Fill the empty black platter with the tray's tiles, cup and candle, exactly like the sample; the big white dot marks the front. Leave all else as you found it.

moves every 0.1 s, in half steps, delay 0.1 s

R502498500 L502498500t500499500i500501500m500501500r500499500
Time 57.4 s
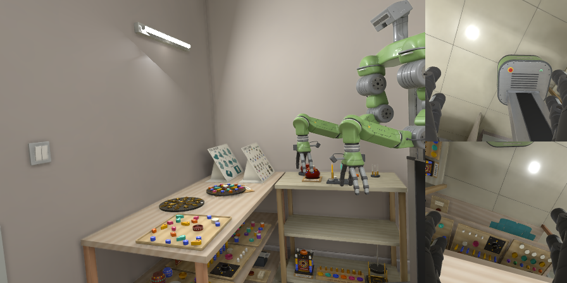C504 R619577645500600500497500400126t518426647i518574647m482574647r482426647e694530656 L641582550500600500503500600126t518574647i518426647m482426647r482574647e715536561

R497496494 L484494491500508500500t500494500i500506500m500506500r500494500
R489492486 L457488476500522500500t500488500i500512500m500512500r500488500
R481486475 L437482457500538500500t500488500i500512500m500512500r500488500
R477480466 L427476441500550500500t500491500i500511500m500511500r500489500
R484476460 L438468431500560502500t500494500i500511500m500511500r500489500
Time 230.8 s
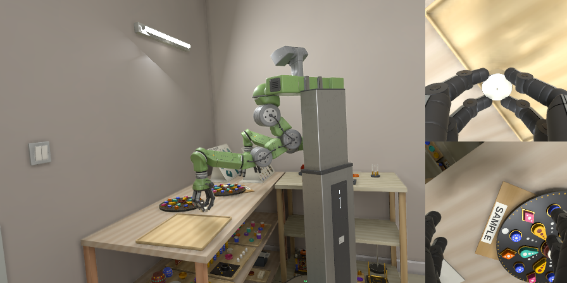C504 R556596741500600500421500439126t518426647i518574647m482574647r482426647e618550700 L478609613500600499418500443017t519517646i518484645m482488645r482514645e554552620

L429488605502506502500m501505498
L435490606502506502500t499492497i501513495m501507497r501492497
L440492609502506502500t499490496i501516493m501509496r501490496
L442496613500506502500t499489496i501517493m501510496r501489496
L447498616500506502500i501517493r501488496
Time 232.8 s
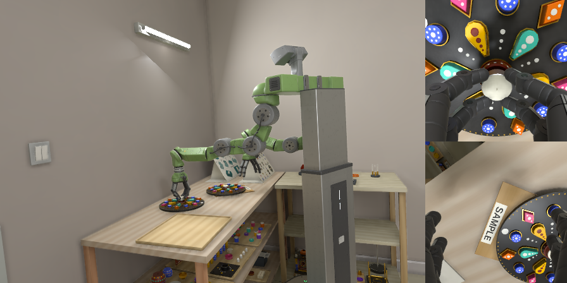C504 R556596741500600500421500439126t518426647i518574647m482574647r482426647e619549700 L444614681500600500411500454017t520517645i518484645m482488644r482514645e514540648

L504510499t498491496i501515494m501507498r501491497
L504506499i501514494m501507497r501492497
Li501514494m501507497r501493497
L502500500t499492497i501513495m501506498r501493498
Lt499491496i501514494m501507497r501492497
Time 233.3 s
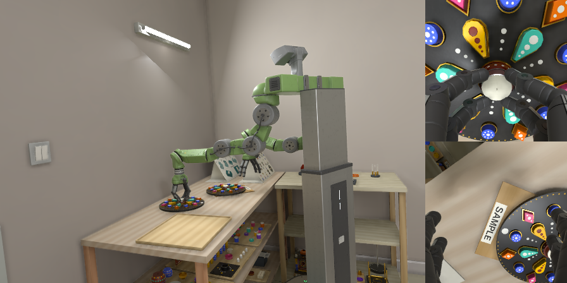C504 R556596741500600500421500439126t518426647i518574647m482574647r482426647e619549700 L445616681500600500411500454017t519517645i518484645m482488645r482514645e514541648

Lt499490496i501515494m501508497r501491496
Lt499493497i501511496m501506498r501493497
Lt500498499i500504499m500502499r500498499
Lt500501500i500499500m500499500r500501500
L502496500t500501500i500499500m500498500r500501500
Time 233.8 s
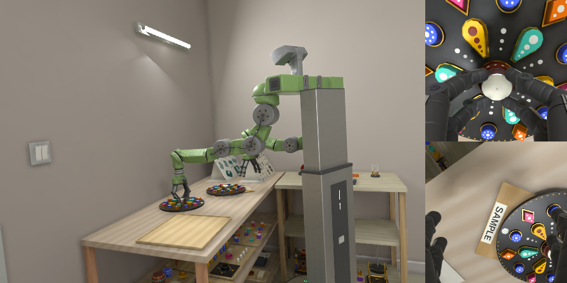C504 R556596741500600500421500439126t518426647i518574647m482574647r482426647e619549700 L445616681500600500411500454019t520518645i518483645m482487645r482515645e514541648

Lt499502500i500498500m500498500r500502500
L504494499t499502500i500498500m500498500r500502500
L504490499t499506500i500495500m500492500r500508500
L504480499t499514500i500487500m500482501r500517501
L504470499t499518500i500482500m500478501r500521501
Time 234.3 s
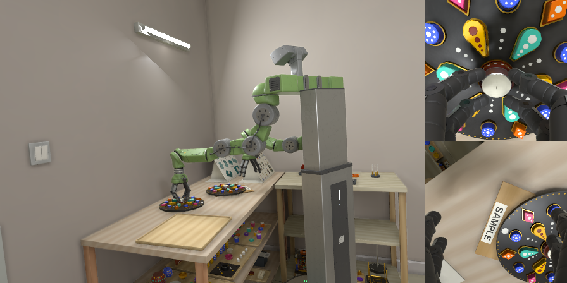C504 R556596741500600500421500439126t518426647i518574647m482574647r482426647e619549700 L445614681500600500411500454033t519525646i518477646m482479645r482522645e514541647

L502458500t500519501i500480501m500478501r500521501
L503448495t500518501i500480501m500480501r500519501
L514444477504500501500t500517501i500481501m500481501r500518501
L524444457509500504500t500518500i500481500m500481500r500519500
L530444445511500506500t500517500i500481500m500481500r500519500
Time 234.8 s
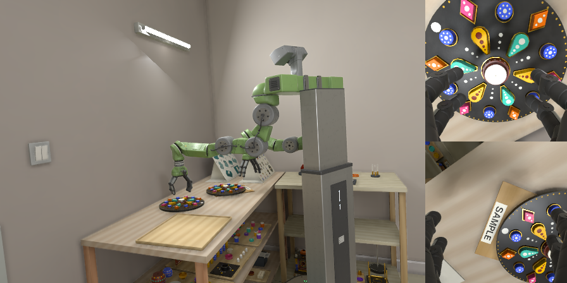C504 R555596742500600500421500439126t518426647i518574647m482574647r482426647e619549700 L447601676498600503411499454091t519554647i518447647m482448647r482552647e519538643

L533440441513500506500t500519499i500481499m500481499r500519499
L533438441513500504500t500512500i500485499m500484499r500516499
L532442443511500504500t500507500
L525452452509500504500t500504500i500496500m500496500
L520466466507500503500t500502500
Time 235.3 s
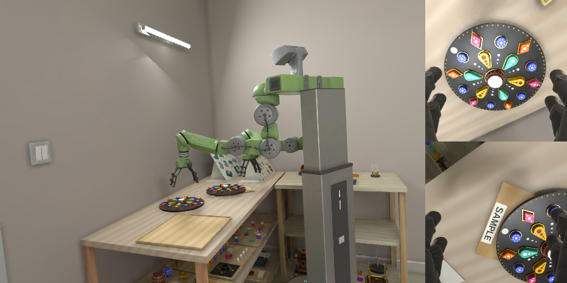C504 R556596741500600500421500439126t518426647i518574647m482574647r482426647e619549700 L454585661492599514411499454126t519573647i518426646m482426646r482574646e533538631

L511482482
L505494495
hold
hold
hold
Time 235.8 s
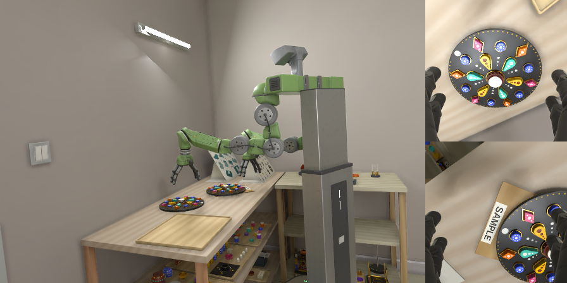C504 R556596742500600500421500439126t518426647i518574647m482574647r482426647e619549700 L456583659492598516411500454126t519574647i518426647m482426647r482574646e534537630

hold
hold
hold
hold
hold
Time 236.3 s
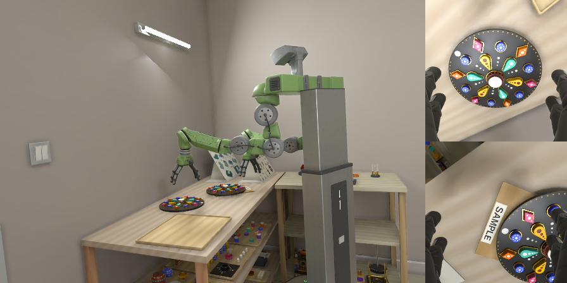C504 R556596741500600500421500439126t518426647i518574647m482574647r482426647e619549700 L456583659492598516411500454126t519574647i518426647m482426647r482574646e534537630

hold
hold
hold
hold
hold
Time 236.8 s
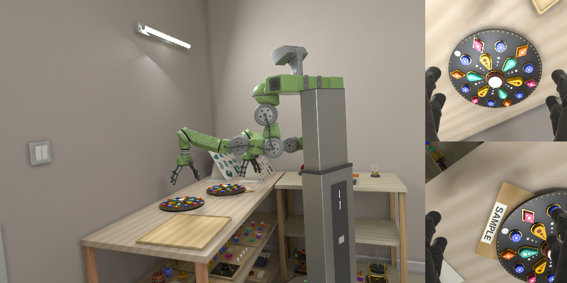C504 R556596741500600500421500439126t518426647i518574647m482574647r482426647e619549700 L456583659492598516411500454126t519574647i518426647m482426647r482574646e534537630

done
